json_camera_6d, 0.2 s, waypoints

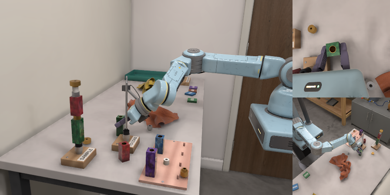R -93 87 906, -79 53 30, 18 -27 95, 34. Base. Camera 399, 3 -96 -29
{"arm": {"position": [-0.093, 0.087, 0.906], "rotation": [-0.582, -0.805, -0.116, 0.183, -0.269, 0.946], "gripper": 0.034}, "base": [0.000, 0.000, 0.000]}

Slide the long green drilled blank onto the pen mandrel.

{"arm": {"position": [-0.093, 0.087, 0.906], "rotation": [-0.586, -0.802, -0.118, 0.176, -0.269, 0.947], "gripper": 0.000}, "base": [0.000, 0.000, 0.000]}
